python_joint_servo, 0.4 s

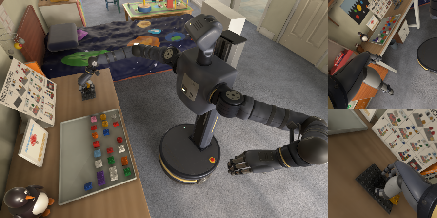R joints 43 72 -43 71 84 -50 -12, 571 -566 31, 1 0 -100, 100 5 1, 31, tips 15 15 124, 15 79 125, 6 43 70, -10 42 60, -22 40 54. L joints 91 126 -60 115 132 -92 -44, 223 470 284, 0 0 -100, -71 70 0, 96, tips 15 12 123, 21 -106 124, 4 -106 125, -13 -107 122, -28 -104 102. Torso joints 541. Base. Camera 635 535 902, -37 -56 -74, -84 54 2
right.servo_j([0.750, 1.252, -0.755, 1.242, 1.466, -0.869, -0.201])
right.gripper.move(0.031)
right.move_thumb(0.015, 0.015, 0.124)
right.move_index(0.015, 0.079, 0.125)
right.move_middle(0.006, 0.043, 0.070)
right.move_ring(-0.010, 0.042, 0.060)
right.move_little(-0.022, 0.040, 0.054)
left.servo_j([1.588, 2.194, -1.043, 2.016, 2.310, -1.614, -0.765])
left.gripper.move(0.096)
left.move_thumb(0.015, 0.012, 0.123)
left.move_index(0.021, -0.106, 0.124)
left.move_middle(0.004, -0.106, 0.125)
left.move_ring(-0.013, -0.107, 0.122)
left.move_little(-0.028, -0.104, 0.102)
torso.move(0.541)
base.move(0.000, 0.000, 0.000)

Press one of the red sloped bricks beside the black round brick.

right.servo_j([0.793, 1.316, -0.745, 1.453, 1.365, -0.956, 0.033])
right.gripper.move(0.030)
right.move_index(0.015, 0.078, 0.125)
right.move_middle(0.006, 0.043, 0.074)
right.move_ring(-0.010, 0.040, 0.064)
right.move_little(-0.021, 0.039, 0.059)
